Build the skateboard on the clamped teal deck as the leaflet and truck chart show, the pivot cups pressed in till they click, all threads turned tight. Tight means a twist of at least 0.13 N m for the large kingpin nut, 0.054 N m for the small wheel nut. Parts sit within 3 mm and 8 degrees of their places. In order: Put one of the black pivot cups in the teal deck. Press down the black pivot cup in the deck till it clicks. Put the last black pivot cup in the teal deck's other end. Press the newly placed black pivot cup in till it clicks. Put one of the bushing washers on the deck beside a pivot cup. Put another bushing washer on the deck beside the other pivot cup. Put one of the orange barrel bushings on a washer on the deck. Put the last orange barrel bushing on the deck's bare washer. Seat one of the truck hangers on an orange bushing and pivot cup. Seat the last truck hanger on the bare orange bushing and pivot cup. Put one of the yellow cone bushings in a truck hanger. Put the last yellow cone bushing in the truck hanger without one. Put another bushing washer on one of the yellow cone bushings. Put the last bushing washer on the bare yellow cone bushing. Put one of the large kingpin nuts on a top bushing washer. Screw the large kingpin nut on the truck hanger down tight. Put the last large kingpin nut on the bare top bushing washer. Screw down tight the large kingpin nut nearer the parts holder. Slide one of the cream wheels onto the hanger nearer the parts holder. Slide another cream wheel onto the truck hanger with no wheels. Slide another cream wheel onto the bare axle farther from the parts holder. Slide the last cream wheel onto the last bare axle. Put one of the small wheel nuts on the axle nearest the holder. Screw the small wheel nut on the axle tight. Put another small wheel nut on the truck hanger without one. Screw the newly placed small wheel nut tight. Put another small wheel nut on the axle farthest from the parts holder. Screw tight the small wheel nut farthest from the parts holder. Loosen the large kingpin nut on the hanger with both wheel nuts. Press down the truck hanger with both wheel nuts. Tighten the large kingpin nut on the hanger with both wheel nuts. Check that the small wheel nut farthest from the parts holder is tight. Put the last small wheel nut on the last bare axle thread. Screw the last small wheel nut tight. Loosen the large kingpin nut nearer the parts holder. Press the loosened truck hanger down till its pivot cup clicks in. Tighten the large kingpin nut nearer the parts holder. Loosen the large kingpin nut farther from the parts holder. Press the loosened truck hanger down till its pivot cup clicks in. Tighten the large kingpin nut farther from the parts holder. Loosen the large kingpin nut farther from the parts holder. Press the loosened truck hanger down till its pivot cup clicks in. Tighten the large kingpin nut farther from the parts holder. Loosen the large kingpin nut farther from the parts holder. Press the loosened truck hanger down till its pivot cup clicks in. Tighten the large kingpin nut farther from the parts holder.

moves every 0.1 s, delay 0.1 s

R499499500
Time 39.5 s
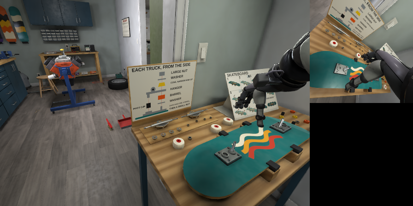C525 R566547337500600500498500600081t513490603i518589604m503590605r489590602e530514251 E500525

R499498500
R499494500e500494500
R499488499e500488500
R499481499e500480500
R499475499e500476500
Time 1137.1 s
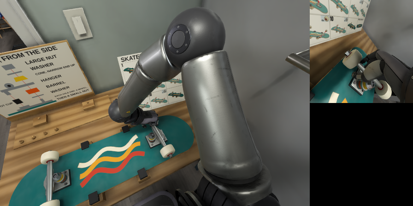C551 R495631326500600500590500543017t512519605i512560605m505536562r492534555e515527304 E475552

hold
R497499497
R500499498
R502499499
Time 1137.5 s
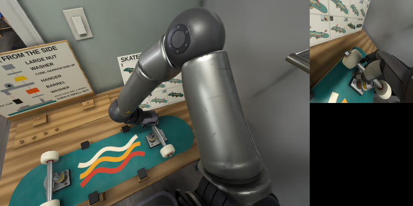C551 R495631326501600500590500543017t512519605i513560605m505536562r492534555e515527304 E475552

R504499500
R505498501i502483495
R505498501i501486495
R504498501i501489496
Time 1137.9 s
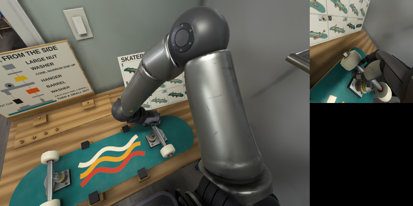C551 R497631327500600500590500543013t512519605i514552604m505536562r492534555e517527304 E475552

Ri500493497
Ri500496499
Ri500499500
Ri500501500
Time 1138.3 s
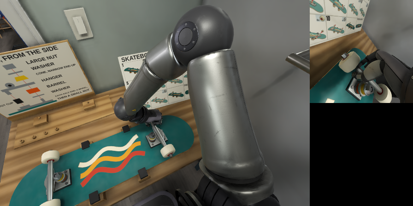C551 R499631327500600500590500543011t512519605i514548603m505536562r492534555e519527305 E475552

Ri499503500
Ri499504501
Ri499506501
Ri499507502
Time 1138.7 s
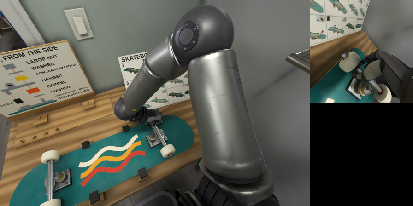C551 R499631328500600500590500543012t512519605i513551604m505536562r492534555e519527305 E475552

Rt500498500i499508501
Rt500490500i500514501
Ri500512500
hold
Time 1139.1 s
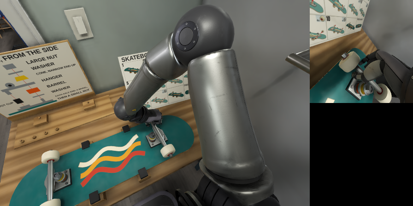C551 R499631328500600500590500543019t512517605i512561605m505536562r492534555e519527305 E475552

hold
hold
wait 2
R504499501
R507499502
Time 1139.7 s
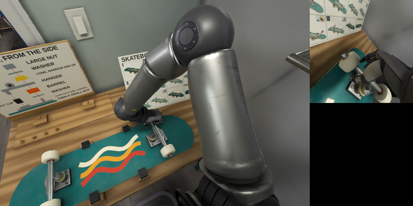C551 R499631328500600500590500543031t512509605i512569605m505536562r492534555e519527305 E475552

R509499503
R508500503
R506500503
hold
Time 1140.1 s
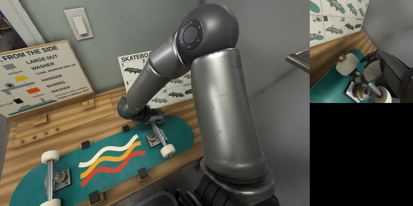C551 R501631329500600500590500543031t512509605i512569605m505536562r492534555e521526305 E475552

R503499501
hold
R502499500
hold
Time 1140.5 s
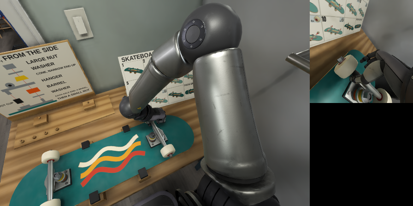C551 R503631329500600500590500543032t512508605i512569605m505536562r492534555e522526305 E475552

hold
Rt501502500
hold
Rt501503499
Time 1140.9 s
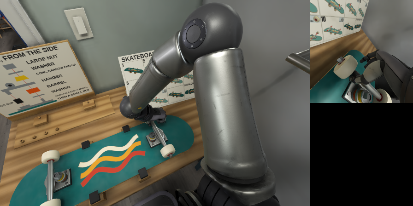C551 R503631329500600500590500543033t512507605i512569605m505536562r492534555e522526305 E475552

hold
R502499500t500504499
Rt500504500
R502499500t500505500
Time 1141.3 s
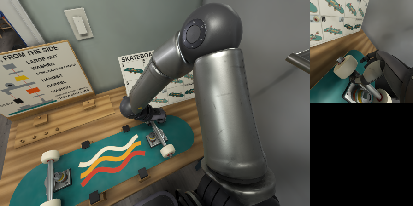C551 R503631329500600500590500543033t513507604i512569605m505536562r492534555e522526305 E475552

hold
hold
R502499501t500507500
R504499501
